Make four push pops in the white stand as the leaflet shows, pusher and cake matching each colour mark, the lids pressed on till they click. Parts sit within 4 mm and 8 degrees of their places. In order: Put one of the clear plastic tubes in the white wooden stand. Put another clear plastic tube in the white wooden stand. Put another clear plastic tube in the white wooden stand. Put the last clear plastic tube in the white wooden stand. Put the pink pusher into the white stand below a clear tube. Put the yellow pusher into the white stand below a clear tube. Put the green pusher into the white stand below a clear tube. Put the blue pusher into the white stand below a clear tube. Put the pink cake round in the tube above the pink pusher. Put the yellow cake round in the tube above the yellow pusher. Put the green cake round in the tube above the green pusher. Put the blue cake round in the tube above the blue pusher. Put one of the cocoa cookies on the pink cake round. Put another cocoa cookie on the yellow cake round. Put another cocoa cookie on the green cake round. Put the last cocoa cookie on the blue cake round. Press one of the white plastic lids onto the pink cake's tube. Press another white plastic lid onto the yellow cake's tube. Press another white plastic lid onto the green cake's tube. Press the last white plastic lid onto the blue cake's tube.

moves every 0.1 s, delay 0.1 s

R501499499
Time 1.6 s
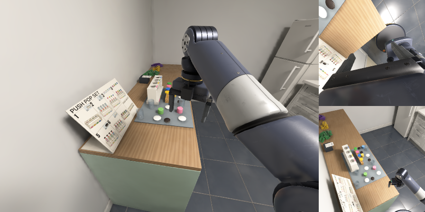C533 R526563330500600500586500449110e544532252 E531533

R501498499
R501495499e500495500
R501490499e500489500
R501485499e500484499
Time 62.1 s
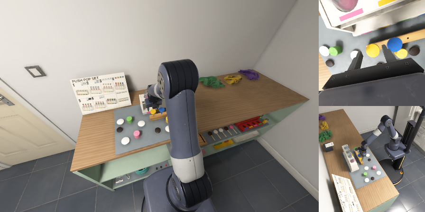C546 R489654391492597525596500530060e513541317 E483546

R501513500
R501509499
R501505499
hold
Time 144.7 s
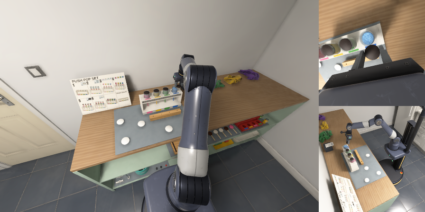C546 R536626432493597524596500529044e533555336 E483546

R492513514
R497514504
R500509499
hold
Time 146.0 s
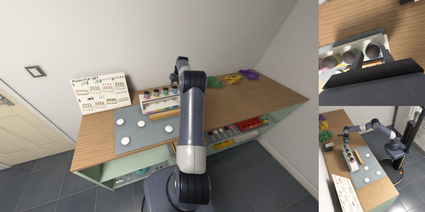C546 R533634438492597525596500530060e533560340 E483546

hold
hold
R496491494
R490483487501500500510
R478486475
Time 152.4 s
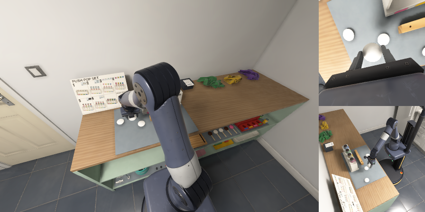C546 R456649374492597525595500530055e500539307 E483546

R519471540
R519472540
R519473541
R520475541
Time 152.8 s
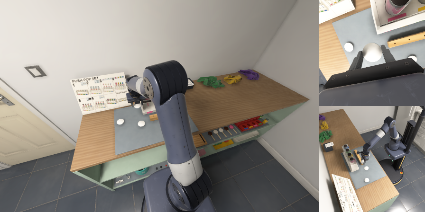C546 R464636392492597525595500530055e505540312 E483546

R520476542
R520478543
R520483543
R519493539
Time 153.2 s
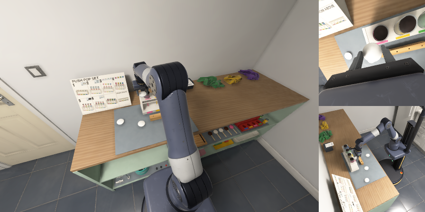C546 R473627411492597525596500530055e507545321 E483546

R515504531
R509512518
R503514505
R501508499
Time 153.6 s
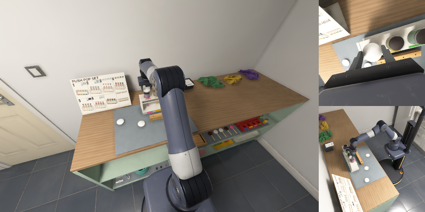C546 R477632420492597525596500530055e508551328 E483546

hold
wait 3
R500499498
hold
hold
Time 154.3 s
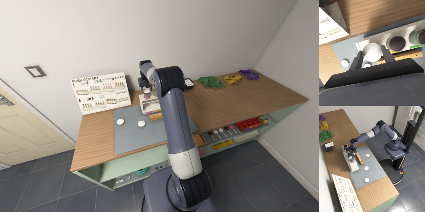C546 R476632420492597525596500529055e508551328 E483546

hold
R500500499
R500502499
R500503499
R501504499
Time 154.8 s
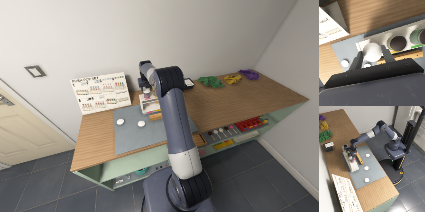C546 R476633420492597525596500529055e508551328 E483546

R501504499
R501504499
R501503499
hold
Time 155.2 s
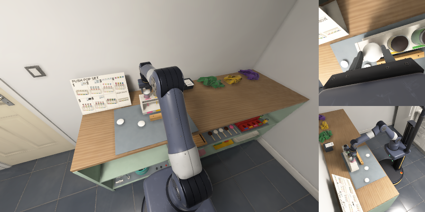C546 R476635420492597525596500530055e507552329 E483546

hold
hold
R501504499
R500509499
R501512499
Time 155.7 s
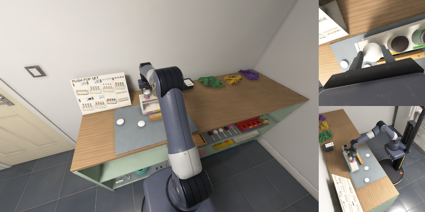C546 R476636420492596525596500530055e507552329 E483546

R501516499
R501516500
hold
hold
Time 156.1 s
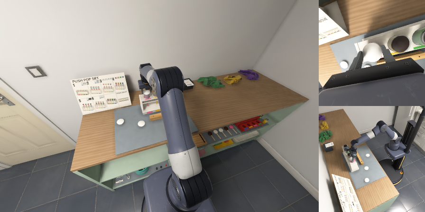C545 R476636421492596527596500530055e507552330 E483546

R501508499
R501502499498500499513
R501500499
hold
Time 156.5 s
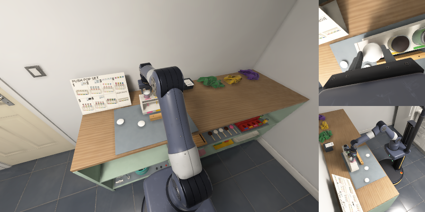C546 R476636420492597525595500530065e507552329 E483546

hold
hold
hold
R499488498
R495478495
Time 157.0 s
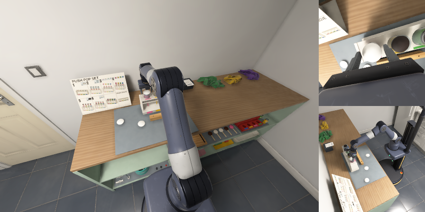C546 R476636420493597525596500530068e507552329 E483546

R483477486501500501503
R471483478
R464496474500500500500
R461507473
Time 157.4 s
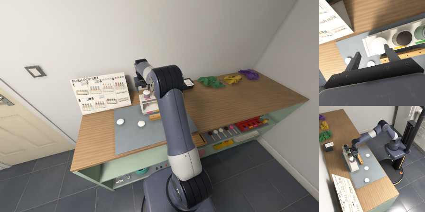C546 R467628414492596526596500530071e503548323 E483546

R461516472
R463519473
R465523474
R467526475
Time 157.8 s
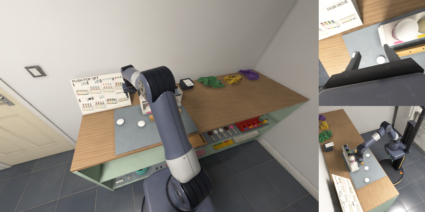C546 R450635402492596525596500529071e495549319 E483546

R468528477
R468529478
R470532478
R472534479
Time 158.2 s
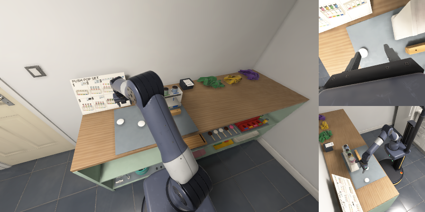C546 R435648392492596526596500530071e486553319 E483546

R474538481
R478539484
R485537489
R491533493
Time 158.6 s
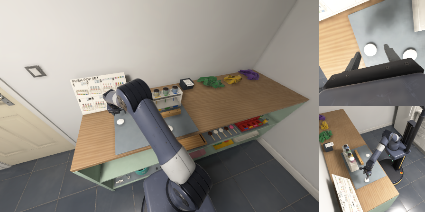C546 R424665385492596525596500530071e477562320 E483546

R496526496
R500517498
R502508499
hold
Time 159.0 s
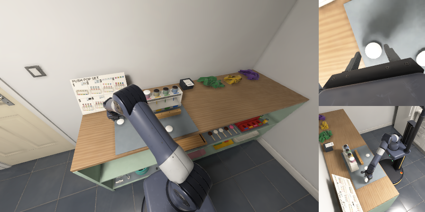C546 R422676383492596525595500530071e475566322 E483546

R501499500
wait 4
R502498500
hold
hold
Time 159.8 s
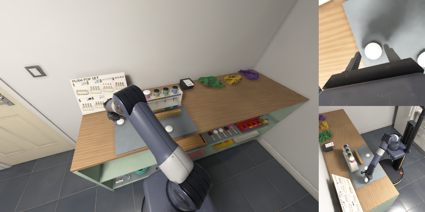C546 R422676384492596525595500530071e475566322 E483546

hold
R501506499
R502512498
R502514498
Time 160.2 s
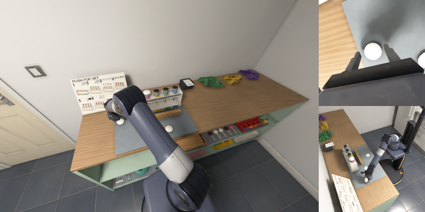C546 R423679383492596525595500530071e474568322 E483546

R501511499
R501506499
hold
hold
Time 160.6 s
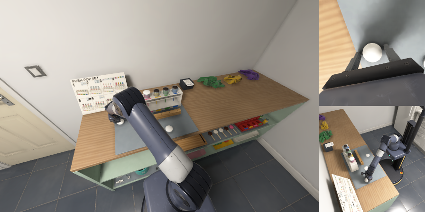C546 R423682383492596525595500530071e473569323 E483546

R501499500500501500474
R501499500
hold
hold
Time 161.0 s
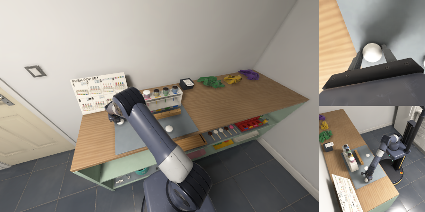C546 R423682383492596525596500529056e473570323 E483546

hold
hold
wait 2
R502487499
R503474500
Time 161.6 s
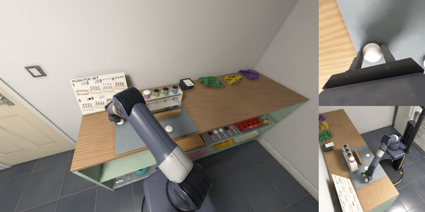C546 R423680383492596525596500529056e474568322 E483546

R506461502
R511455505
R517452509
R522455512
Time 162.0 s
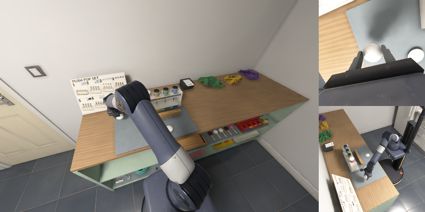C546 R427662386492596526596500529056e480558319 E483546

R527458515
R530461516
R533464518
R535467519
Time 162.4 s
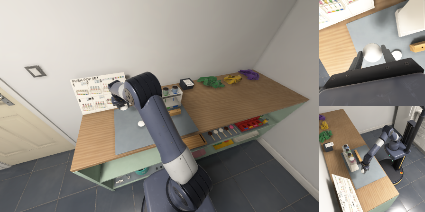C546 R439645393492596525596500529056e491550318 E483546

R537470521
R539472522
R541475523
R540478523
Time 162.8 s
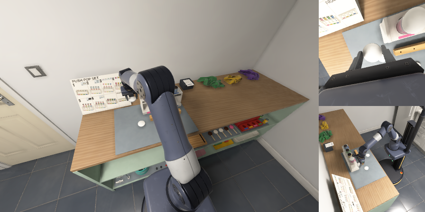C546 R456633403492596525596500529056e500546319 E483546

R541480524
R543482524
R543486524
R544489525
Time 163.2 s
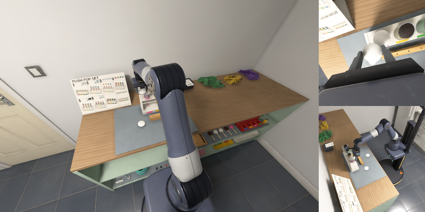C546 R474625413492596525596500529056e508546322 E483546

R545493526
R543499525
R536509520
R527517515
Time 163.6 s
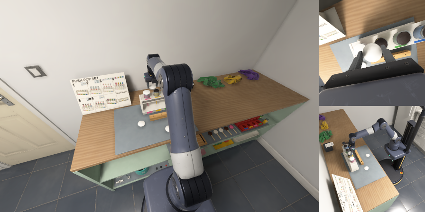C546 R492626424492597525596501529056e515550329 E483546

R514518508
R505515502
R501508499
hold
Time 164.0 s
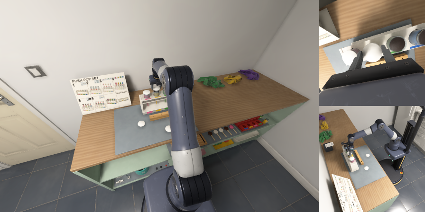C546 R495632426492596525596500529056e516552331 E483546

hold
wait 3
R500500498
R500500498500499500500
hold
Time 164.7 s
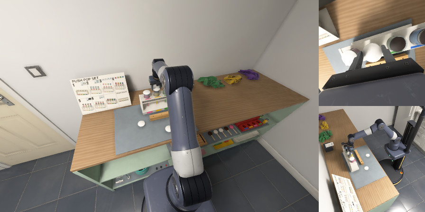C546 R495633426492596525596500529056e516552331 E483546

R501499499500500500500
R501499499
hold
R500501500
R500503500
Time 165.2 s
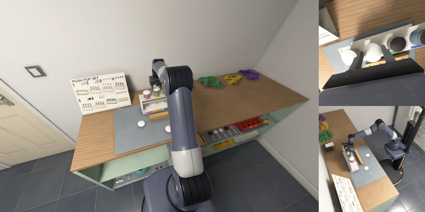C546 R495633426492597525596500529056e516552331 E483546

R501503499
R501503499
R501503499
R500503499
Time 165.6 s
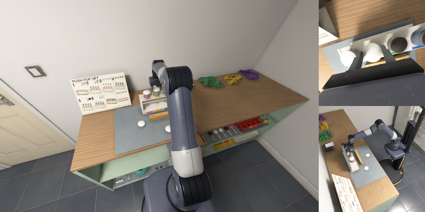C546 R495635426492597525596500529056e516553332 E483546

R501502499
R501500499
hold
hold
R500504499
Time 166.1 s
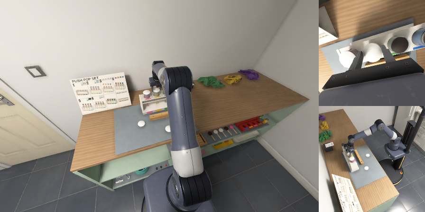C546 R495635426492597525596500529056e516553332 E483546

R500509499
R501512499
R501516499
R501516499
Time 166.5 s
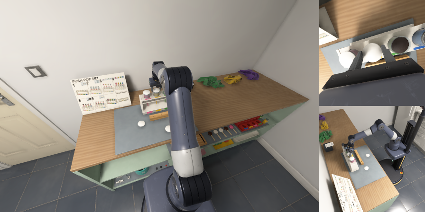C545 R495636427492596526596500529056e515553333 E483546

hold
hold
hold
R501506499
R501500499498500500513
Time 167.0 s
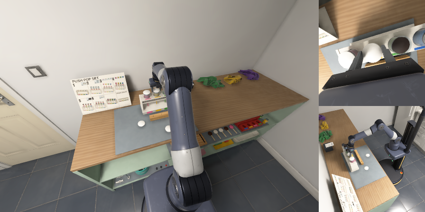C545 R495637427492596526596500529056e515553333 E483546

R501498499
hold
hold
hold
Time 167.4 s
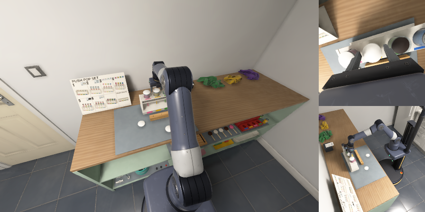C546 R495636426492597525596501529069e516553332 E483546

hold
R499488497
R497477493
R489477479
R480486466
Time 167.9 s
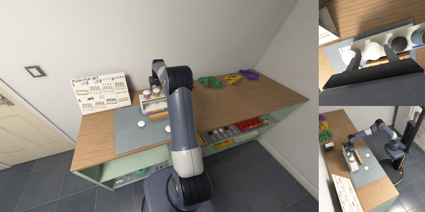C546 R494630424492596525596501529069e515549328 E483546

R475500459
R476514458
R477523459
R478526462500500500500
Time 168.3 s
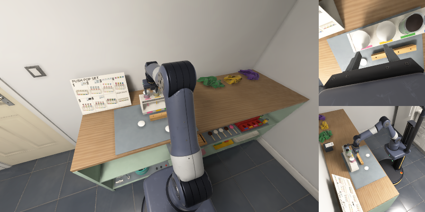C546 R483633407492596525596500529069e512541317 E483546

R478529464
R479532465
R481535467
R482537469
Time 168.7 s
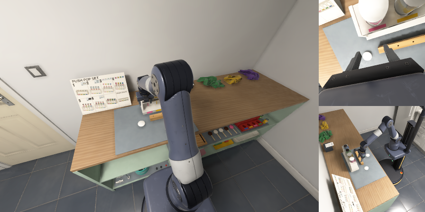C546 R473646391492596525596500529069e507541314 E483546

R484540473
R486543476
R490541482
R494538488
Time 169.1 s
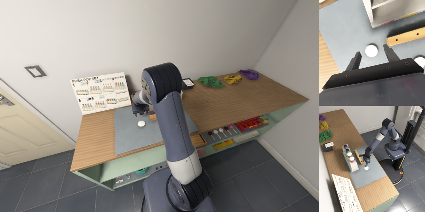C546 R466664380492596525596500529069e499545317 E483546

R498529494
R500519498
R501509499500500500500
hold
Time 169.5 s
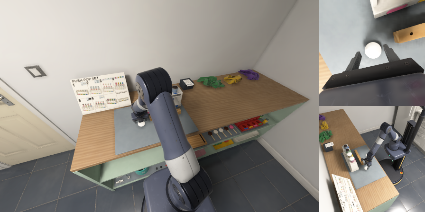C546 R465676378492597525596500529069e496550321 E483546

R500499500
hold
R501500500
R502506499
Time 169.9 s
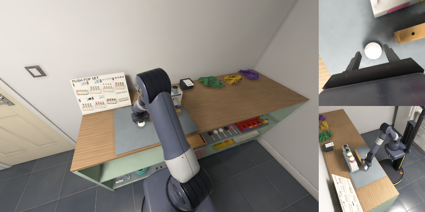C546 R465676378492597525596500529069e496550321 E483546

R501512500
R501513500
R501510499
R501506499
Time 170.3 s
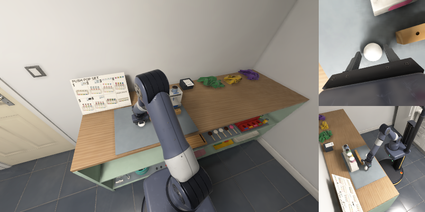C546 R465681378492597525596500529069e494553324 E483546

hold
hold
R501499499500500500476
hold
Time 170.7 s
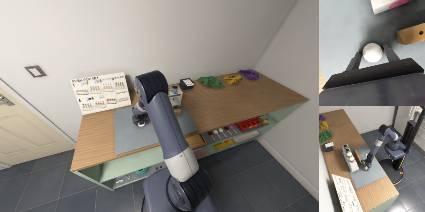C546 R465682378492597525596500529068e494554324 E483546

hold
hold
R501499500
hold
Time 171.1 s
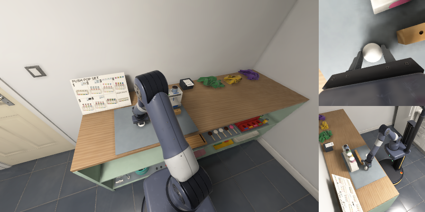C546 R465682378492597525596500529055e494554324 E483546

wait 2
R501488499
R502474500
R505461503
R508453507
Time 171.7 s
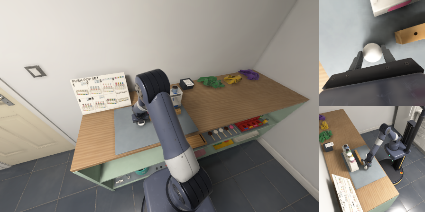C546 R466675378492597525596500529055e497548320 E483546

R512451512
R516454515
R520456520
R522459523
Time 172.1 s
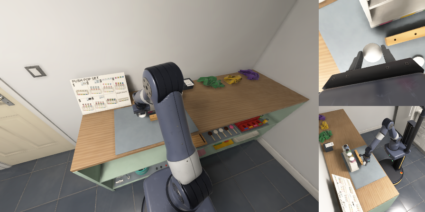C546 R471654384492597525596500529055e506540313 E483546

R525463526
R527466528
R529468530
R530470531
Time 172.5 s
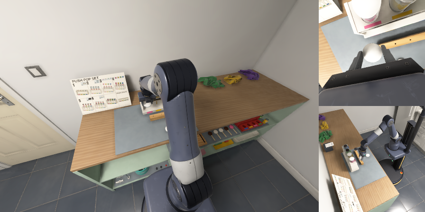C546 R482638396492597525596500529055e513539313 E483546

R531474533
R533477535
R533482535
R534484536
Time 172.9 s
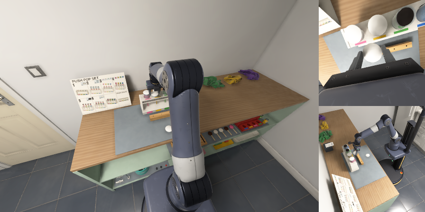C546 R495627411492597525596500529055e518542320 E483546

R534490537
R533496536
R528507530
R521517522
